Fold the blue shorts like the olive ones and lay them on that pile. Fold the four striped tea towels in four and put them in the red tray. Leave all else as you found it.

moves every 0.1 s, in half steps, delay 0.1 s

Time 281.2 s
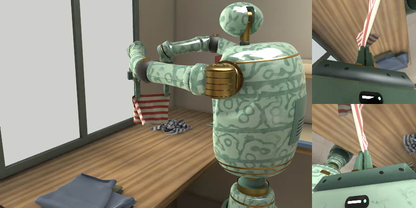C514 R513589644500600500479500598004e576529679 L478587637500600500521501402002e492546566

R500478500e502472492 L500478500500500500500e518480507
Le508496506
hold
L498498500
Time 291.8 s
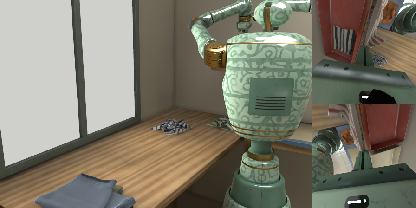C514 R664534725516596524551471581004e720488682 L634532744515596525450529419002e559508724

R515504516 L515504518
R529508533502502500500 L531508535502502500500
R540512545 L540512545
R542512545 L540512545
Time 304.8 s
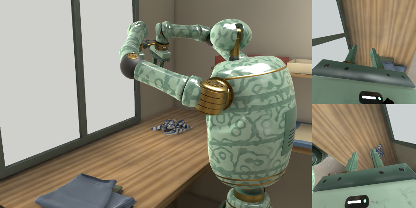C514 R500564657482594528447466578040e574520676 L471563637481594528553534422040e478541556

R502542498e496536510 L502542498e484538499
R502538498e496532508 L500538498e486532498
R502534500e496530508 L502534498e488528500
R502530500e498528506 L504530498e488526500
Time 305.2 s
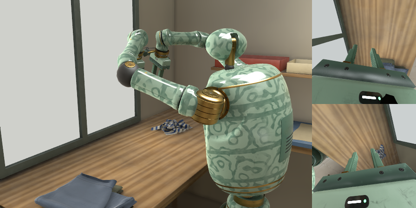C514 R501573657481594528447466578040e573527678 L471571637481594528553534422040e475548555

R502530498e500528506 L504530500e488526498
R502524498e500526504 L504524498e490522498
R504514498500500502500e504514502 L504512496500500502500e494510498
R506502498 Le498500496
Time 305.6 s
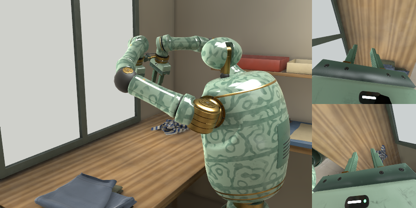C514 R501579657481594528447466578040e572533679 L471577637481594528553534422040e472554555

R504496498 L504496498
hold
hold
hold
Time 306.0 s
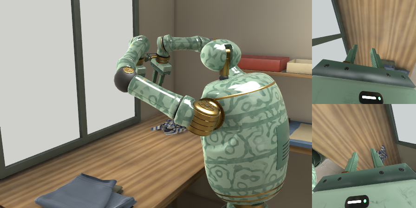C514 R501579657480594528447466578040e573534679 L472577636480594528553534422040e472553554

R509526526498488496495 L499514468498486496500
R514550554498474492491 L496528436498474492500
R516564567498468490500 L493534422498468490500
R516562567496468490497 L493534420496466490500
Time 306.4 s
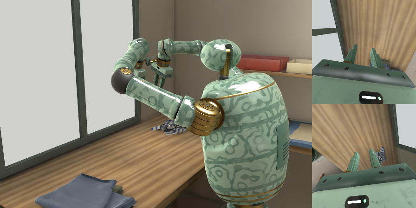C514 R503586664481595524437469571031e575539685 L471581628480595525563532429040e470553549

R518562565496468490500 L495532418496466490500
R516560565498468490496 L495532420496466488500
R516562565498468490500 L493534418494466488500
R516562565498468490496 L493534418494466490500
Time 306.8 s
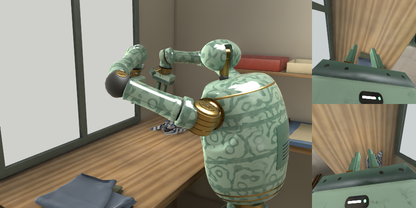C514 R506599678483597517420476555024e581554695 L469588612482597518581525446040e467553534

R518562565498468492500 L495532420496466490500
R516560567496468492496 L497532420496466490500
R516560565496470490500 L495532420496468490500
R516562567498468490496 L495534420496468490500
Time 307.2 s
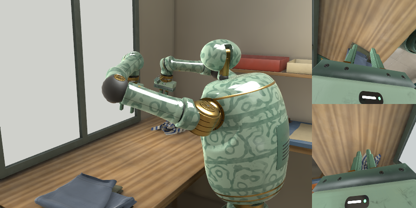C514 R510612692486598510408483535016e587567701 L468595595485598511593518467040e466555520

R518562567498468492500 L495534420496466488500
R518560567498468492500 L495532422496466488500
R518560567498468490500 L495532420494466490500
R516562567498468490496 L495532420494466490500
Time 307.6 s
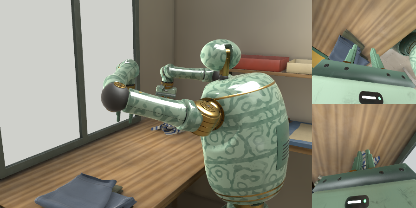C514 R514626707491599505401491513012e590577703 L467602579491599506599510490040e467558505

R516560567498468492500 L495532422496468490500
R518560567498468492495 L497532422496468490500
R516560567498468492500e484526495 L497532422496468490500
R516556563498470492500 L495530428496468490500
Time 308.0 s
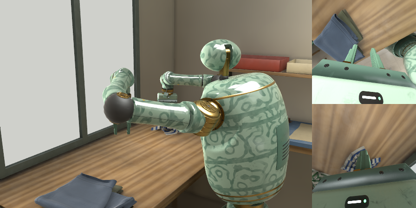C514 R518639721497600501401497490000e590584703 L465609562497600502599503514040e471563491

R511534540500480494500 L498518454496480494500
R504512514 L499506482
hold
hold
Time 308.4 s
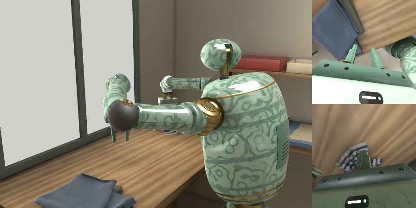C514 R520645728501600499402501478000e587588702 L465613554500600500597500526040e475567483

R498498498 L502500500
hold
R500518502
R502552510
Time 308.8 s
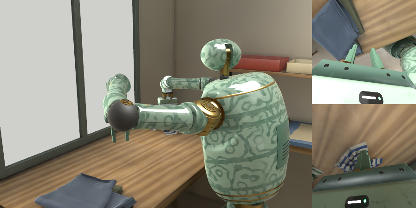C514 R519645728501600500402501478000e586588702 L465613554500600500597500526040e475567483

R504580514
R504588514
R502572510
R502546506
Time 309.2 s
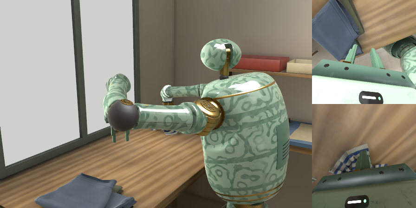C514 R520662731501600499402501478000e585595701 L465613554500600500597500526040e475567483

R500526500502500502500
R500520500
R502520500
R502520500
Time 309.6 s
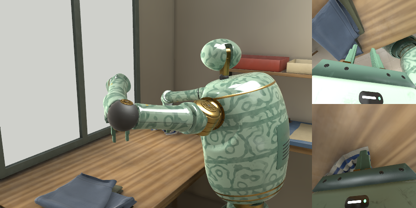C514 R520668731501600500402501478000e584599700 L465613554500600500597500526040e475567483

R500516500
hold
hold
hold
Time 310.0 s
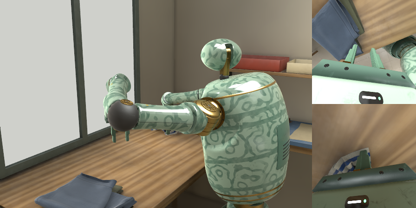C514 R520670731500600500402500478000e583600699 L465613554500600500597500526040e475567483

R499504470500498500500
R496504442500496500500
R495506428500496500500e520494507
R495506428498496500500
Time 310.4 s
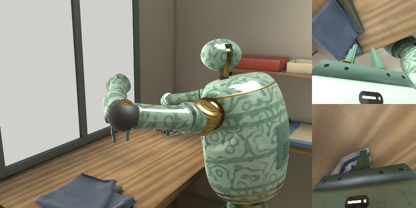C514 R519670724500600501403500477000e585600700 L465613554500600500597500526040e475567483

R497506426498494500500
R495506426
R495506426498496498500
R495506426498496498500
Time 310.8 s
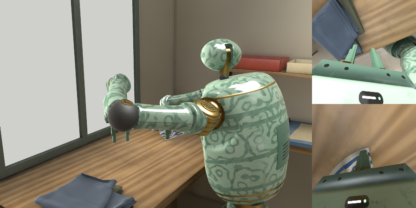C514 R518670710500600501404500474000e588599701 L465613554500600500597500526040e475567483

R497506426498494498500
R497506426498494500500
R495506426498496500500
R493506426498496498500
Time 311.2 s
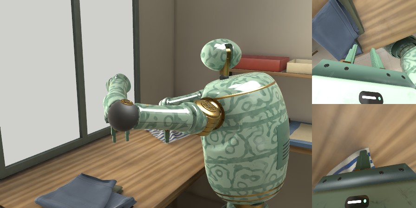C514 R517670695500600501405500470000e587599701 L465613554500600500597500526040e475567483

R488506432498498498500
R482506439498502500500
R476506443498504500500
R476506443498504500500
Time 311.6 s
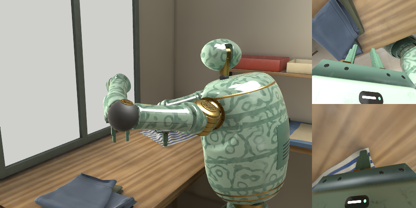C514 R513670682500600501405500470000e583600699 L465613554500600500597500526040e475567483

R474506441498506500500
R474506441
R476506443500504498500
R476506443500504498500
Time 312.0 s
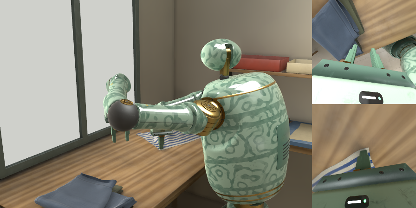C514 R508670671500600500404500473000e575601696 L465613554500600500597500526040e475567483

R476508443500506500500e459500477
R474508443
R476508443498504500500
R474508443498504500500
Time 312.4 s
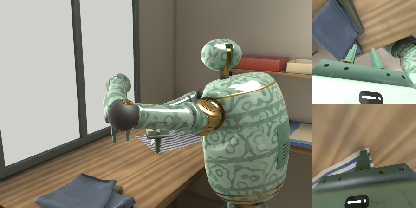C514 R502670660500600501403500476000e566600691 L465613554500600500597500526040e475567483

R472508443498504500500
R468508443500504500500
R466508441500504500500
R466508441
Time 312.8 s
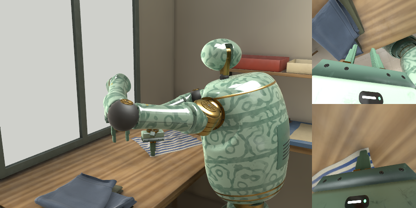C514 R495670648500600501402500479000e557601685 L465613554500600500597500526040e475567483

R466508443498502500500
R466508443498504500500
R464508441500504500500
R466508441500504500500
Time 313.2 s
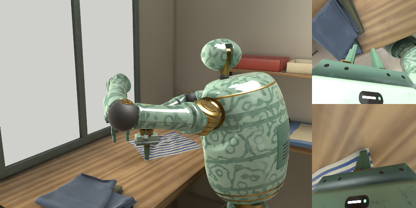C514 R488670637501600500402501482000e548602676 L465613554500600500597500526040e475567483

R466508443
R466508443498502500500
R464508443500504500500
R464508443
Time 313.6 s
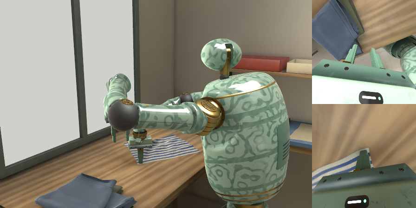C514 R480670626501600500401501484000e541602665 L465613554500600500597500526040e475567483

R466508443500502502500
R466508441498504502500
R466510443
R464508443500502500500
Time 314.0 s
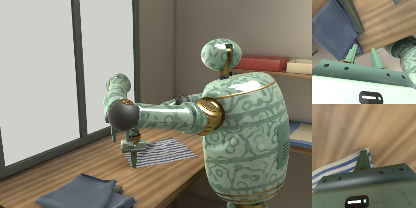C514 R473670614501600500401501486000e534602652 L465613554500600500597500526040e475567483

R464508441500502500500
R466510445500504502500
R479510463
hold
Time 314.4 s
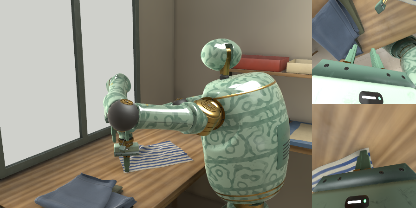C514 R466670604501600501401501488000e530602634 L465613554500600500597500526040e475567483

hold
hold
R500488500
R502466500
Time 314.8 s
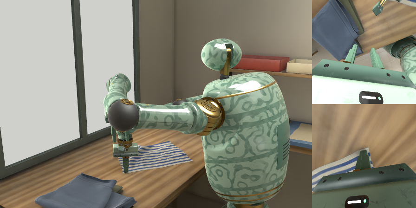C514 R466670603500600500401501488000e530602632 L465613554500600500597500526040e475567483

R502450504
R506446508500500500510e497468528 L502498502
R513452534500498500507e500472552 L506500510
R518458563500494498500e511476578 L513500518500498500500
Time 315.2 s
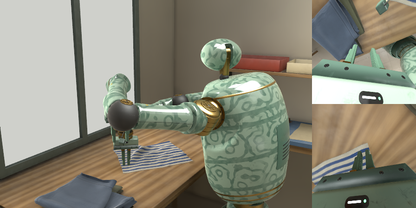C514 R466660604500600500401500488010e529598637 L465613554500600500597500526040e475567483

R523460581500492498500e517478585 L517500523
R525460583500492500510 L517500525
R525460581500494500500 L515502523
R523460579500494498513 L515502523500498500500
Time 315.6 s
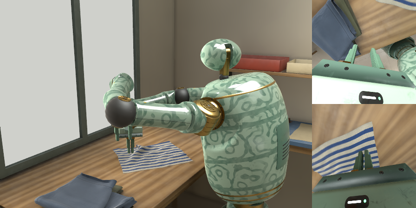C514 R471652620500600500401500483015e533593654 L468613559500600500596500526040e473565487

R523460579500494498500 L515502521
R523460579500492498505 L517500521
R525460581500492500500 L517500523
R523460579500494500504 L515502523500498500500
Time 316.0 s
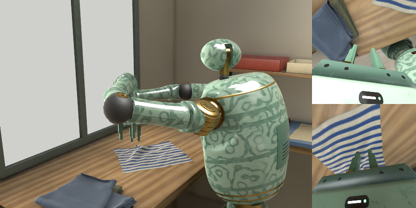C514 R475643637500600500402500478024e539589668 L471613564500600499596500527040e471563491

R523460579500494498500 L515502523
R523462575500494498500 L517502525502498500500
R516470561500494500500 L528508545502498500500
R510482546500494500505 L538514565500498500500
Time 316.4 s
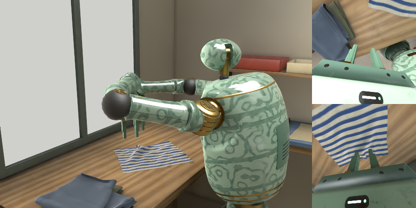C514 R480635654500600500404500473028e547585678 L474614570500600500596500529040e469562497

R507488540 L543518575500496500500
R507486538502496500500 L545520576
R507484536502496500500 L547520574502496500500
R507484538500496500504 L545518574
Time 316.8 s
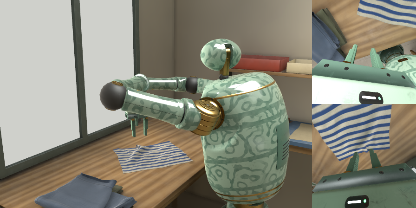C514 R481632662500600500405500470033e550583682 L483618586500600499595500531040e465559513

R505486538500496500500 L545518576500496500500
R505486538500496500500 L545518576
R507484538500496500500 L545518576502498500500
R507484538500496500504 L545520574502496500500
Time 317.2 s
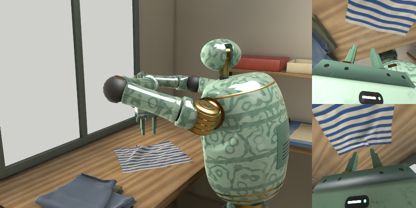C514 R483630670500600500405500467037e553582684 L493622602500600499594500533040e465557533

R507486538500496500500 L545520574502496500500
R507486534500496500500 L542518571502496500500
R505490520 L528510545
hold
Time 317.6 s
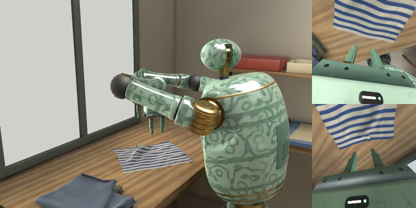C514 R484627678500600499406500465041e555581686 L502626616500600499593500536040e469558551

R500498498
hold
hold
hold
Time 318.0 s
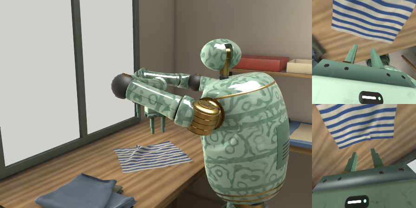C514 R484627678500600500406500465041e555581686 L502626617500600500593500536040e470559553

R500532498 L502532498
R498566496500498500500 L504564498500502500500
R496586496 L506580498
R494582496 L506578496
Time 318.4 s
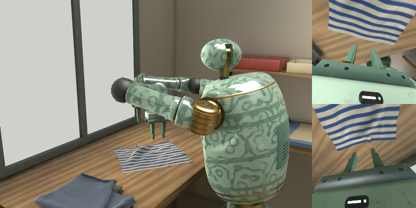C514 R484636678501600500407500464041e555585686 L502635617500600500594500535040e469563554

R496578496 L508576494e492558506
R498580496502498500500 L506576496500502500500
R498582498 L504576498
R496576496 L506570498
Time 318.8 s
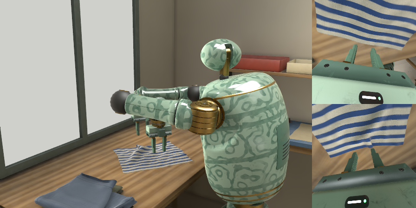C514 R483653677501600500407501463041e554596684 L503652616500600499594500534040e468575557

R498546496500500502500 L506544496
hold
hold
hold
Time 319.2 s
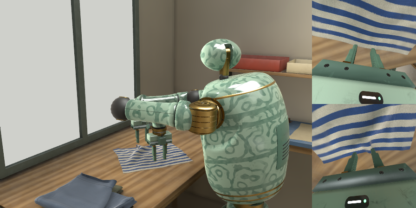C514 R482662676501600500407501463041e554601682 L504660616500600499594500534040e468582558

L500500500
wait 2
R500496500
hold
R500498500
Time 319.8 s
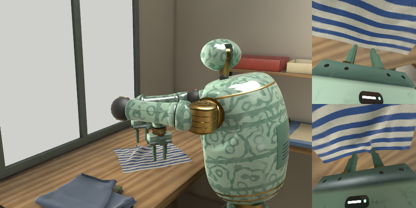C514 R482661677500600500407501463041e554601682 L504660616500600499594500534040e468582558

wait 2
R502508500500498500497 L500508500
R504518500500496500500 L500518500
R506524500500496500500 L502524500
R506522502500496500500 L500522500
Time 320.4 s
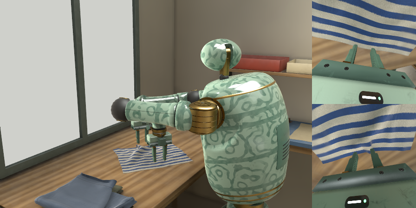C514 R483663677501600500408501462038e554602682 L504662616500600499594500534040e468583558

R504522502 L500522500
R504522502500498500497 L502522500
R504522500500496500500 L500522502
R506522502500496500500 L500520500
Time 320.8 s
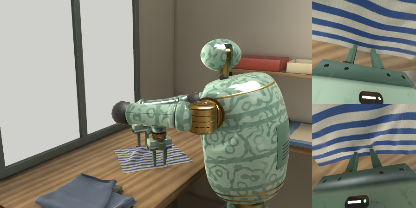C514 R483668677501600500409501460035e555605681 L504667616500600499594500534040e468587558

R502512500 L500512500
R502508500
hold
hold
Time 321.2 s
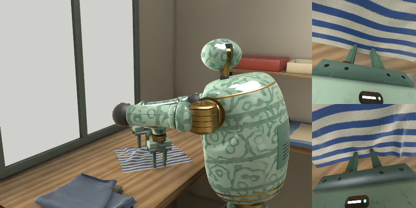C514 R484670677500600500409500458035e555606681 L503669617500600500594500534040e469588559

R502508500500500500495 L502506498500500500494
hold
hold
L500506498500502498500
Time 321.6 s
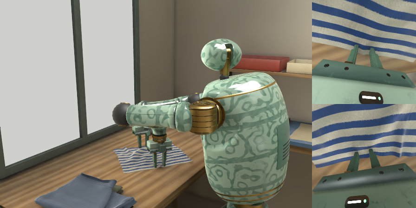C514 R484670677500600500409500458030e555606681 L503669617499600500594501535034e469588559

R502508500500500500495 L500506500500502498495
hold
L502506500
hold
R502508500498500498496 L502506500500500500494
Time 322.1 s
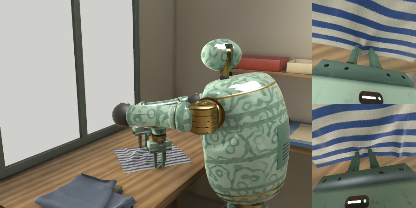C514 R484670677500600501409500458026e555606681 L503669616500600500594500534029e469588559

hold
hold
R500508500500500500500
R500508500500500500494 L500506498500500498494
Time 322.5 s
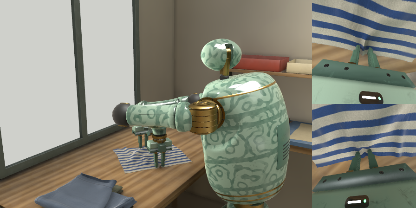C514 R484670677501600500409501458023e555606681 L503669617500600500594500534024e469588559

hold
R502508500
hold
R502508500500500500496 L500506500500500500495
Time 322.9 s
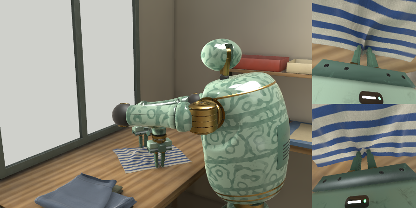C514 R484670677500600500409500458018e555606681 L504669617500600500594500534018e468588558

hold
hold
hold
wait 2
R502508500500502500493 L500506498500500500493
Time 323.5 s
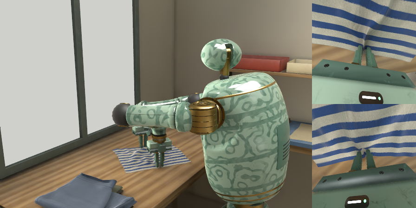C514 R484670677500600500410500457015e555606681 L503669617500600500594500534013e469588558

R502508500500502500493 L500506498500500500493
hold
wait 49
R506484502498506498500e504484510 L502482498498502500500
R512460502498512498500 L504458496498506500500
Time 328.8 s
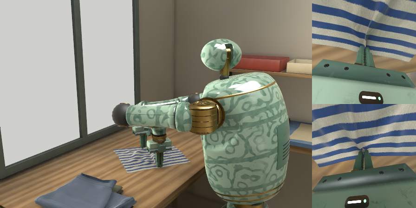C514 R484670677500600501409500458006e555606682 L503669616500600500594500534004e468588558

R514440504500516500495 L504442496500508500495
R514438502500516500500 L506438494502508500500
R514440502500516500500 L504440494500508500500
R516440503500516500500 L506442496500508498500
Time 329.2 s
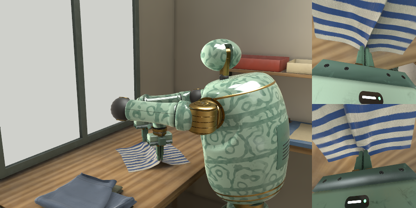C514 R486660678500600500405500467003e558600686 L504658616500600500596500529002e468581557

R524444501500512498500 L512446496498508500500
R534450499500510498500 L518448493498508500500
R540452499500508500500 L524450493500508500500
R542452499500508500500 L524452493500508500500
